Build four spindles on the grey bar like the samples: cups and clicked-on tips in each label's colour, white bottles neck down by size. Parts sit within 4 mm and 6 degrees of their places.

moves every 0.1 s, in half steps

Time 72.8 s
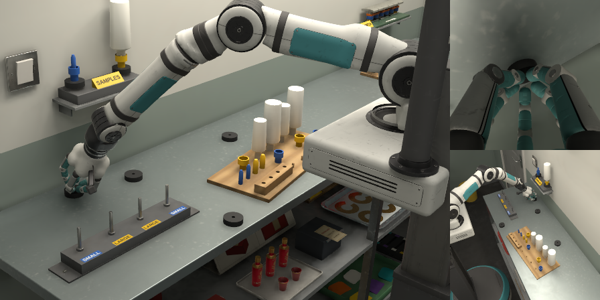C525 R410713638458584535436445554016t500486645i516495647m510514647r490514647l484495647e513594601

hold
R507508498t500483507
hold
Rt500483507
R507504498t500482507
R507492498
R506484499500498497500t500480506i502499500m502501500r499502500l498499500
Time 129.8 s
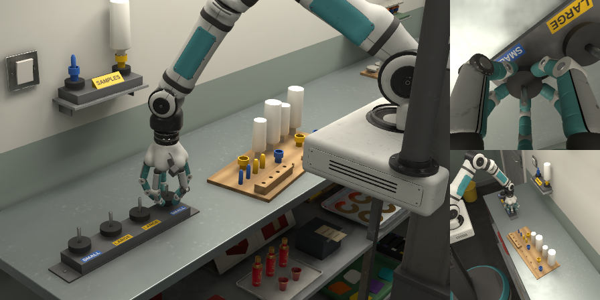C525 R471707615500600500423500564042t500471646i525492645m516523646r483524646l472491646e528560601

R502508501t500513494i485506493m491484492r509484492l518506492
R503506500t500502499i497501499m498497499r502497499l503501499
R503504500t500499500i501500500m500501500r500501500l499500500
hold
Rt500499500m500500499r499500500
Ri501500500m501500500r499500500l500500499
Rt500496500i504499500m502503500r498503500l497499500
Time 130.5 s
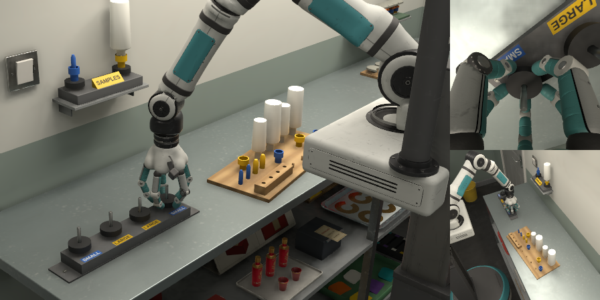C525 R470708615500600500423500564048t500468646i528491646m518525646r482526646l470491646e527561601

Rt500494500i509498500m504505500r496505500l494498500
Ri508498500m504505500l494498500
Rr498502500l497499500
hold
hold
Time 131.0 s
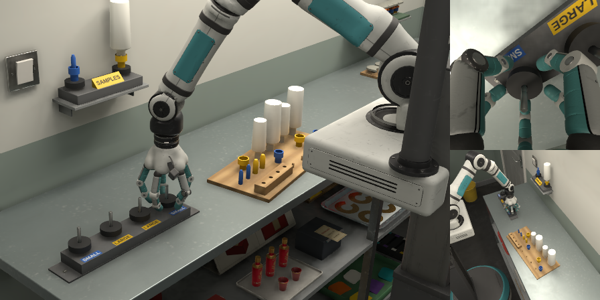C525 R471708615500600500423500564059t500462646i536489646m522531646r478530646l464489646e527562601

R503472500m500500501l500500501
R503446500i500500501
R503426502
R509418504
R528424516
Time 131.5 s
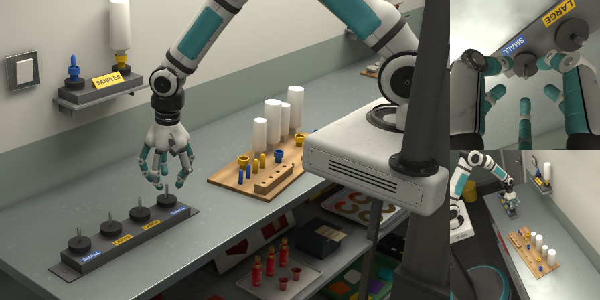C525 R472692616499600500423499564060t500462646i536489647m522531647r478530646l464489647e534552600

R550440530500498500500t500501501i498500500m499498500l502500500
R567458543502490501500t500504501i494501500m497495500r502496501l505501500
R581472552502482504500t500505500i494502500
R589484555502478504500t500506500i494502500m497495500r503496501l505502500
R592490554504480505500t500503499i499501499m499499499r502498499l502501499
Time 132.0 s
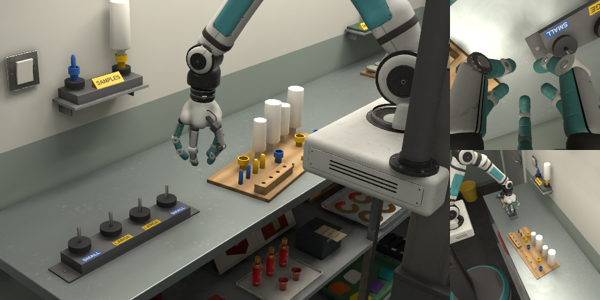C525 R492683629496600501415496553049t500468647i530490647m519526647r480527647l469490647e550540603

R592492554504482505500t500507498i491503497m495493497r506493497l509503497
R591492556502484504500t500502500i498500500m499499500r502498500l502500500
R591494556503484502500t500505499i493502498m496495498r504494498l506502498
R591494556503484502500t500511495i485505493m491487493r509487493l515505493
R591494556502482504500t500499501i502499501m501501501r499501501l498500501
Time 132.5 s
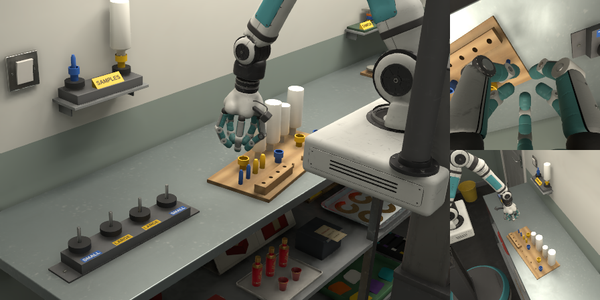C525 R517682644491600502408491538026t500478644i518494643m512516642r488517643l481494642e564534609

R589494558504480505500t500496502
R587494561504478505500i510497504r494508504
R583494566504478505500
R575494574503484502500t500499500
R564496581
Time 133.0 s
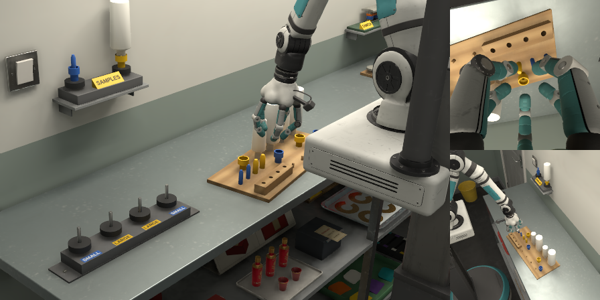C525 R539680663486599503404486522043t500471647i528491646m517523647r483524647l472491646e576532615

R547496591
R532500597
R520516593
R510536583
R505562564
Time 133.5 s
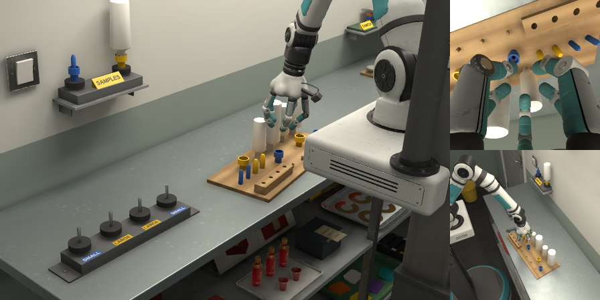C525 R545686688486599502403486522043t500471647i528491646m517523647r483524647l472491647e577539630

R503580542
R504578521
R502562507
R501534498
R501512496502500501500
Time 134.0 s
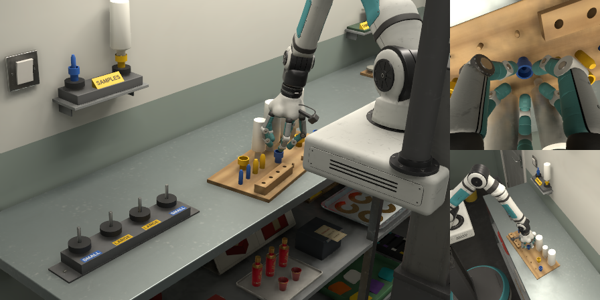C525 R545702692487599503403486522043t500471647i528491646m517523647r483524647l472491647e573551644

R500502497
hold
hold
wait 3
R501498496
hold
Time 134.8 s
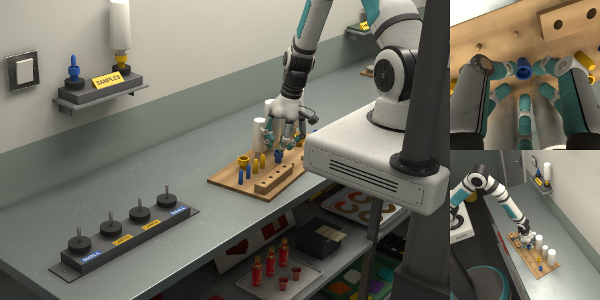C525 R545703692486599503403486522043t500471647i528491646m517523647r483524647l472491647e573552644

hold
hold
R502520497
R502538497t500502500i499500500m499499500r501499500l502500500
R501534498t500505500i496501500m497496500r503496500l505501500
R501518498
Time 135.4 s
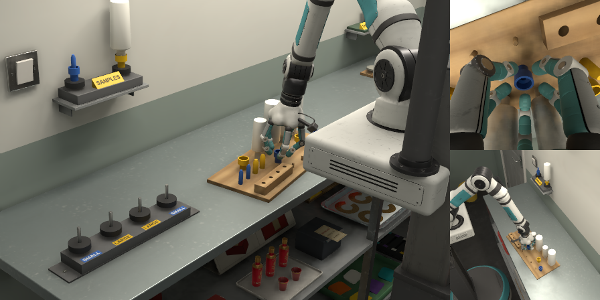C525 R545709692486599503403486522040t500473647i527491646m517523647r483523647l473491647e572556647

R502508497t500505500i496502500m497496500r503496500l505501500
Rt500505500i496502500m497496500r503496500l505502500
Rt500505500i496502500m497496500r503496500l505502500
Rt500505500i495501500m497496500r503496500l505502500
Rt500505500i495501500m497496500r503496500l505502500
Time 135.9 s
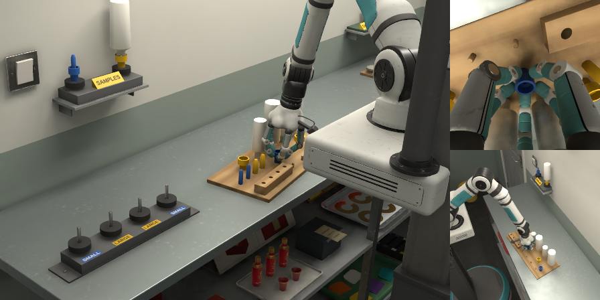C525 R545710691486599503403486522026t500480647i521494647m513517647r487518647l480494647e571556648

Rt500500499i495501500m499499500r500499500l501500500
Rt500502499i498500499m498497499r502497499l503501499
Rt500510495i488504493m491488492r508488492l514504492
R501498498t500518491i479507486m485480485r515480485l524508485
R501488498t500522487i473509481m482475479r518475480l530510479
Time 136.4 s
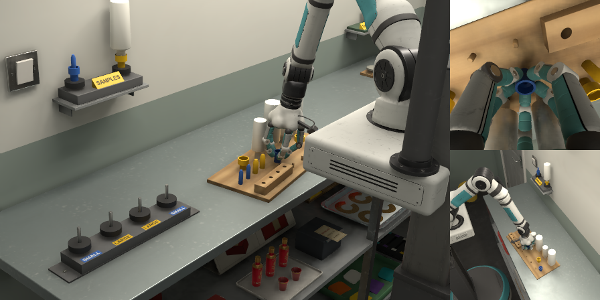C525 R545710691486599503403486522022t500482646i518494646m511516647r489516646l482494647e571556648

R501478498l528510480
R501482498
Rr516476481
hold
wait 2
R501472498
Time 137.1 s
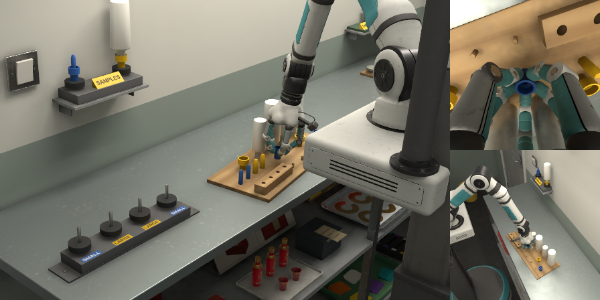C525 R545707691486599503403486522021t500482646i517494646m511515646r489516646l483494646e572554646

R502444494
R501424478
R499416462i475510482l527511480
R499430439
R496452419
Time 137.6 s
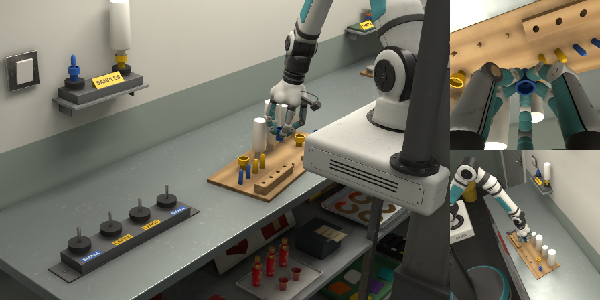C525 R545688683486599503403486522021t500482646i517494646m511515646r489516646l483494646e576540632

R488476406
R479492402
R465496403
R452496408
R440496414498506499500
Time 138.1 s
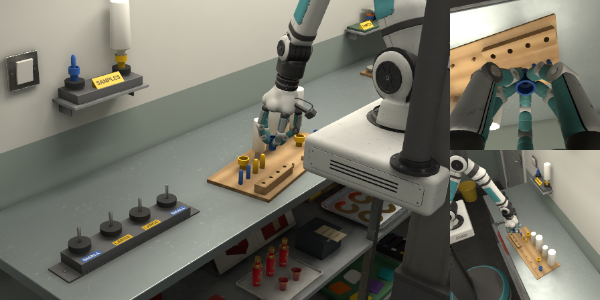C525 R537685657487599504403486522021t500482646i517494646m511515646r489516646l483494646e574533617

R432494421498512499500
R425492426498512499500i475511482m484475480r515475481
R423492429498512499500
R421494432497512500500
R421494432499510502500
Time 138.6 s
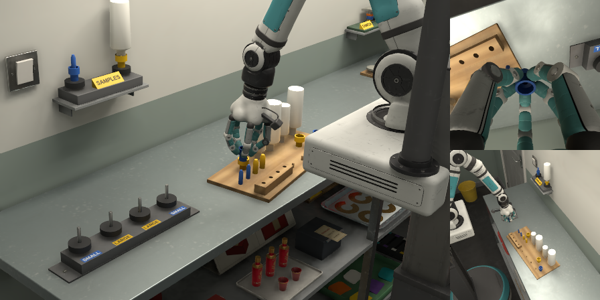C525 R516684637489599504406488533021t500482646i517494646m511515646r489516646l483494646e564533606

R421494432500510500500
R419492434498510499500
R419492434497510500500
R422492434497510500500
R423492432497510500500
